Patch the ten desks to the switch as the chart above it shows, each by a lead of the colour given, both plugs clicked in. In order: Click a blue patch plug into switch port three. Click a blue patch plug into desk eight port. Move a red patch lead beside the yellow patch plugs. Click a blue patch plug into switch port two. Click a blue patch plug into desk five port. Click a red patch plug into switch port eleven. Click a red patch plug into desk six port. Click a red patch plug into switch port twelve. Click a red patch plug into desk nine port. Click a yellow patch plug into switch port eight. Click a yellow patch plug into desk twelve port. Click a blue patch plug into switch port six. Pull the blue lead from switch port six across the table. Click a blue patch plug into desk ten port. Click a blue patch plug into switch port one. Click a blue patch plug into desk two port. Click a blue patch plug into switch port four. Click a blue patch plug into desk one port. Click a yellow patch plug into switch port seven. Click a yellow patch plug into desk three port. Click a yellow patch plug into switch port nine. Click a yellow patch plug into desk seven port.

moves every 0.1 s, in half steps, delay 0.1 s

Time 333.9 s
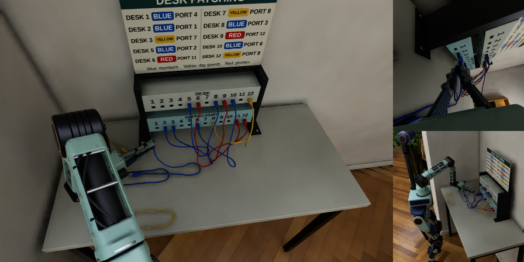C550 R454691382574509567509400503011e436601326

R499506532504512486500e469546493
R498506534503504495500
R500504527
R503502518
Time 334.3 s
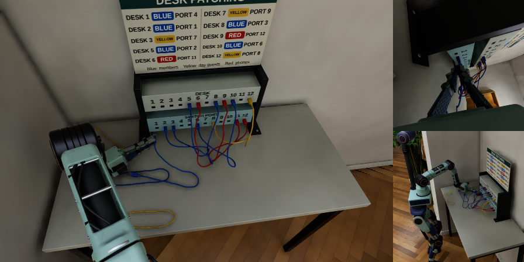C550 R454692389579500561500400500011e431613326

R502500512
R500500508
R501500504
hold
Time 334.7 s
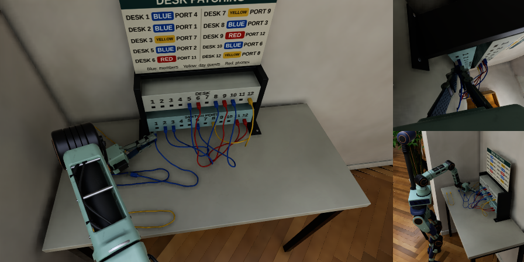C550 R454692391579500562500400500011e431613326

hold
hold
R503496510499500498500
R506494519
R507496517
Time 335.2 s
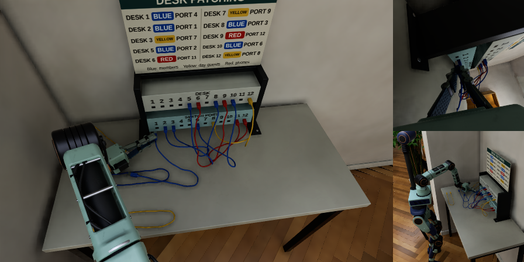C550 R455692393579500562499400500011e432613327

R505498511
R503498510500498500500
R503500510
R502500508
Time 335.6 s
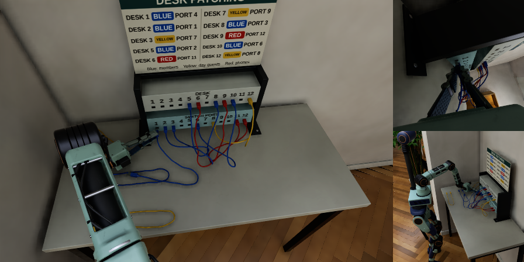C550 R456691395578500562499400500011e432613327

R500500508
R498502507
R498502507
R498502507
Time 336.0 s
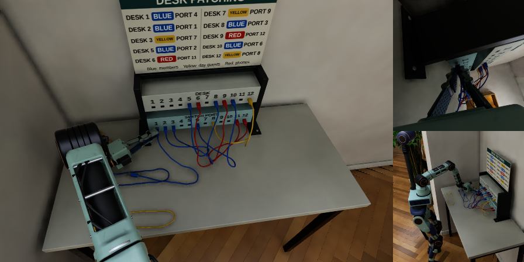C550 R456691397579499562499400500011e433614327

hold
hold
R499500509
R498500513
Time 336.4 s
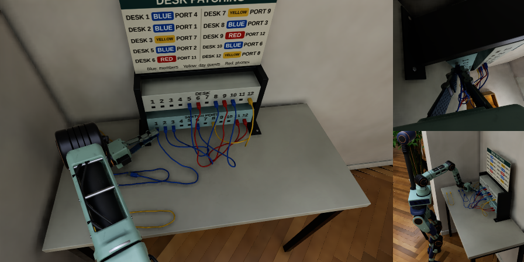C550 R456691397579499562499400500011e433614327

R496500516
R496500522
R496500526
R497500526
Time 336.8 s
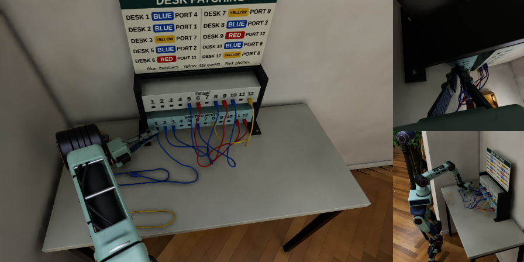C550 R456691398579499561499400500011e433615327

R497500524
hold
R498500515
R500500506
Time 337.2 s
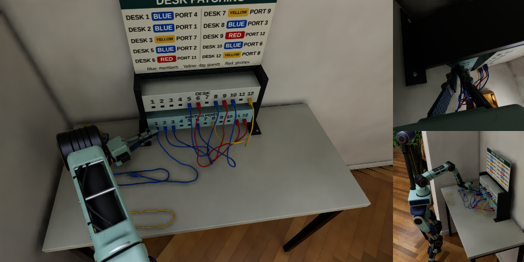C550 R456691399580499560499400500011e433615327

R501500502
R499500498
R499500498
hold
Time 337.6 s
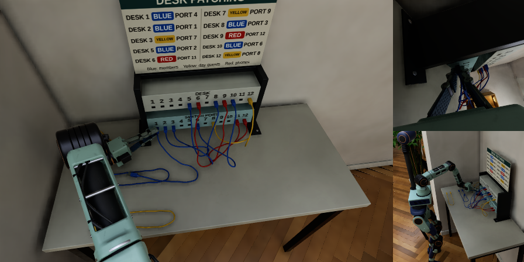C550 R456691399578499562499400500011e433614327

hold
R499500496
R500500494
hold
hold
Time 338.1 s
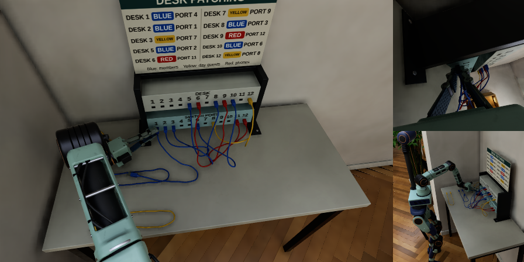C550 R456691399578500562500400500011e433614327

hold
R498500501
R498500507
R498500513
R498500520
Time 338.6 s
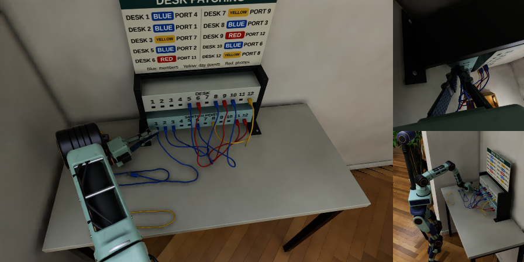C550 R456691399579500561499400500011e433615327

R498500520
R498500520
hold
hold
R499500511
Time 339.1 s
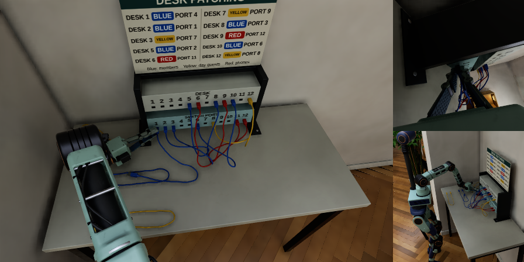C550 R456691399580499560499400500011e433615327

R501500502500496500513
hold
R501500502
hold
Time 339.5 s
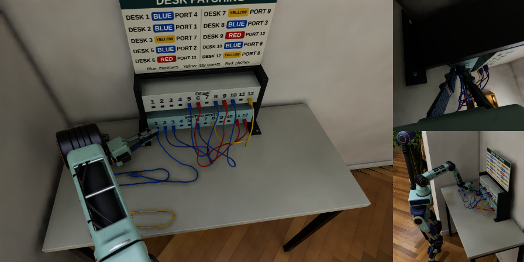C550 R456691399579499562499400500023e433615327

R498498499
R481498493499498502500
R465500488498496507500
R464498480496490516500
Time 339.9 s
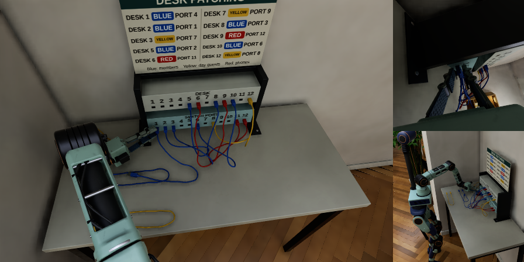C550 R453691398578501563501400501024e432614327

R477496472492484523503
R486492469490482528500
R489494470486480529500
R489496472485480527500
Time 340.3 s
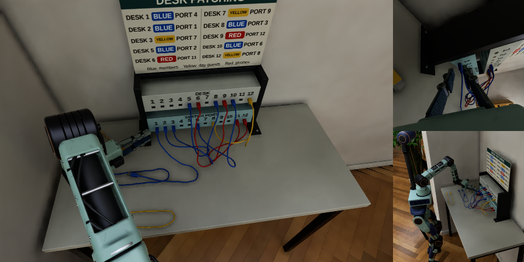C550 R448690391566521572521403510027e436595324

R493496471485482527500
R497494470484482528500
R498494471483480526500
R499496471482480524500
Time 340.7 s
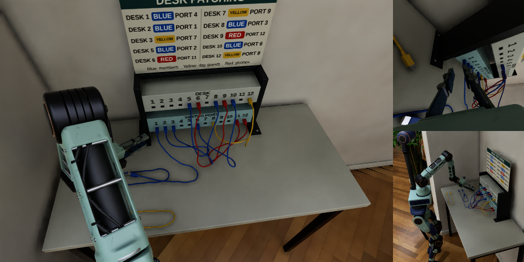C550 R446688385547542577537411526027e447578320

R503496470480480523500
R505496469478480524500e572436469
R504496472478480524500
R504496474477480522500
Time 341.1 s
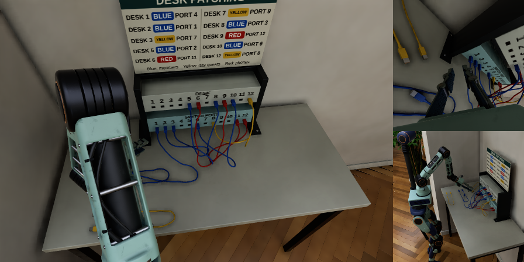C550 R447688378529559575546422543027e458567315

R502496472477480520500
R502496472474480518500
R502496472474480518500
R498496473474480518500
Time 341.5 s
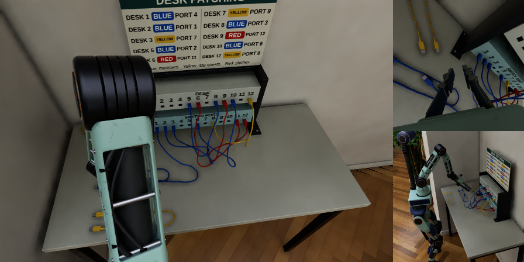C550 R448687372508575566548439563027e471556306

R496496474472480517500
R495498476471478515500
R494500479471478513500
R490500480471480513500
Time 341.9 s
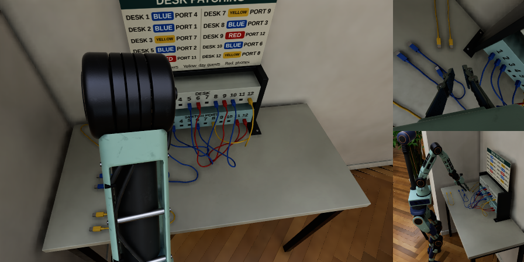C550 R447686366487588546542463583027e478548296

R481498481472480513500e452494487
R481502481472480511500e457504503
R486510481469480509500e468514518
R489516485471480507500
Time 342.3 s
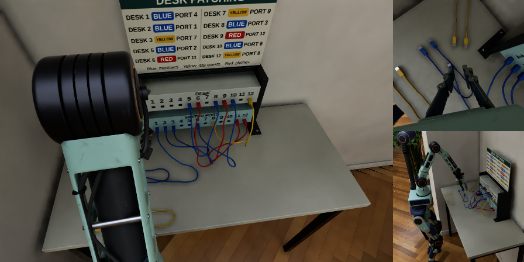C550 R443686362475593526532482593027e471548294

R492520488475484506500
R493528492482488503500
R497532497490494501500
R498520499
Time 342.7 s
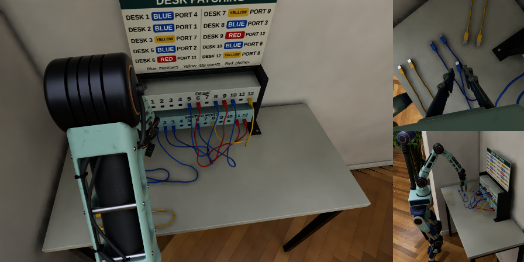C550 R442692360470595507522499598027e468553302

hold
hold
R503522497
R507544496500502500500
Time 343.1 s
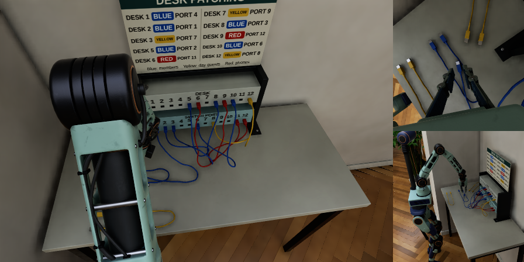C550 R442694360470595507522500598027e467555304

R508550498
R506542498
R502530499
R500520500
